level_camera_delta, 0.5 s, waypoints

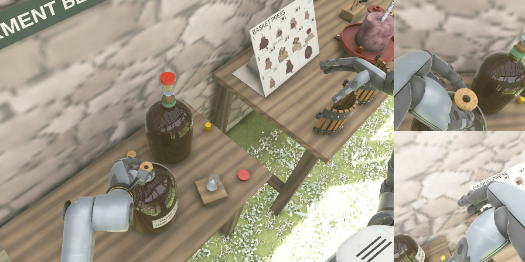R 409 658 641, -83 55 -3, -9 -8 99, 96, tips 17 -13 122, 29 106 124, 6 107 125, -18 107 121. L -102 795 418, 55 68 48, 75 -14 -65, 15, tips 18 -25 123, 25 -68 124, 6 -45 64, -14 -43 57. Camera 1104, 4 82 57, 100 -5 0

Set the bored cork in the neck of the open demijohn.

R500500500500500500500 L500498500498498500505t500504500i500496500m500500500r500500500
